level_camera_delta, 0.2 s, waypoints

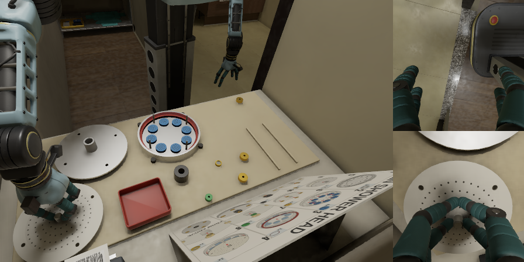R -270 516 218, 0 100 0, 100 0 4, 0, tips 19 -5 131, 19 6 131, -19 13 131, -19 -15 131. L 232 718 1095, 0 100 0, -80 0 -59, 112, tips 19 66 131, 19 -66 131, -19 -66 131, -19 66 131. Base. Camera 1358, 6 73 68, 100 -8 0

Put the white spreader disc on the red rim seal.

R500494500t500516491i500476486m500477488r500523488 L501500501 B500500500
